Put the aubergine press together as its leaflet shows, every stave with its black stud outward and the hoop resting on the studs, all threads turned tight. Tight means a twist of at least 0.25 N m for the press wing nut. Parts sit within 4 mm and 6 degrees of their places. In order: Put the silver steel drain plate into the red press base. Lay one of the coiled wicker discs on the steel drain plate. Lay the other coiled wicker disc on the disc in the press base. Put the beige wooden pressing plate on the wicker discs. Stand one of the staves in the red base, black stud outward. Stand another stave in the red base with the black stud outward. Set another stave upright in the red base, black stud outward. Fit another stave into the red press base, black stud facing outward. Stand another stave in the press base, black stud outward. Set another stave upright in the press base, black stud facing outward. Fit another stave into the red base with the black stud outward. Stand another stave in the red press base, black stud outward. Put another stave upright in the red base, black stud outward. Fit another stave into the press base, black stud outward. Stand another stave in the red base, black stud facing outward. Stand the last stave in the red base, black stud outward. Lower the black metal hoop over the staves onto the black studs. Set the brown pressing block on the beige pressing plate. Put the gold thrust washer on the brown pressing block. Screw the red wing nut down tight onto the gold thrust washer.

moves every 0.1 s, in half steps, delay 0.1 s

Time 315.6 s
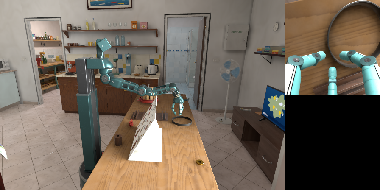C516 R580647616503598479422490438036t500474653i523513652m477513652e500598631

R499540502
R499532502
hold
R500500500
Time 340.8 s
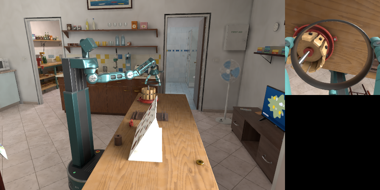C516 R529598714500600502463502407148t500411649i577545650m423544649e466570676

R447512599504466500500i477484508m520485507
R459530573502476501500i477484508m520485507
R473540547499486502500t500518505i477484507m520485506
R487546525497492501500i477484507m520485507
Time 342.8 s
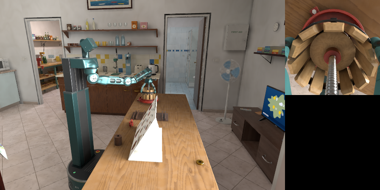C516 R517627736500600501489501401148t500411649i577545649m423544649e459589689

Ri477483508m519485507
Ri477483507m519485507
Ri478483507m519484507
Rt500509503i489492505m510492504
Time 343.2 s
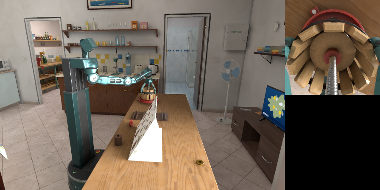C516 R517627736500600501489501401148t500411649i577544649m423544649e459589689

Rt500501500i500500501m500500501
Rt500499499i501500499m499500499
Rt500498499i501500499m499501499
Rt500498499i501501499m499501499
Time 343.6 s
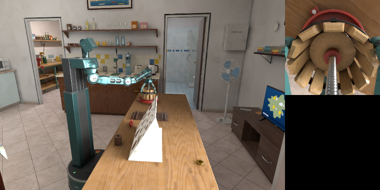C516 R517627736500600501489501401148t500409648i579546648m421546648e459589689

R500498500t500497498i502501498m498501498
Rt500492494i507504494m492504494
Rt500491494i508504494
hold
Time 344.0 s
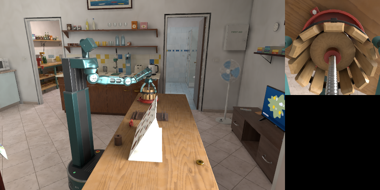C516 R517626737500600501489501401148t500402643i584549644m415549644e459588689

Rm497502498
R498498499
R498480499
R500456500
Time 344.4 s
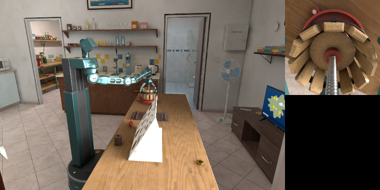C516 R516626736500600501489501401148t500398641i587550642m413550642e459588689

R500442500
R498444499
R498464499
hold
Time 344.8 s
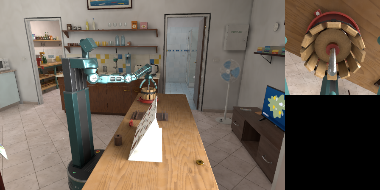C516 R516614736500600501489501401148t500398641i587550642m412551642e460580689

hold
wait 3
Rt500502502i499499501m502499501
Rt500507506i494497505m506497505
Rt500513509i489494508m511494508
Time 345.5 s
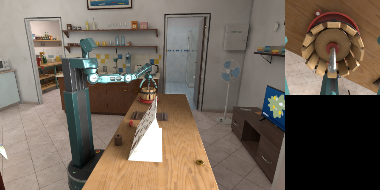C516 R516614736500600501489501401148t500401643i586550643m414550643e460580689

Rt500514509i487493509m512493509
Rt500511506m510494507
hold
Rt500502501
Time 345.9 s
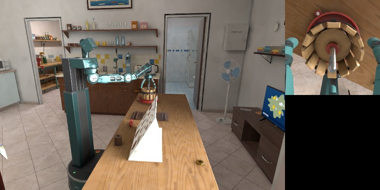C516 R516614736500600501489501401148t500415652i575543651m425543652e460580689

hold
R504498498t500502500i497498501m502499500
R518496483501506498500t500508500i492496501m507496500
R533492462502512494500t500511500i489494500m510494500
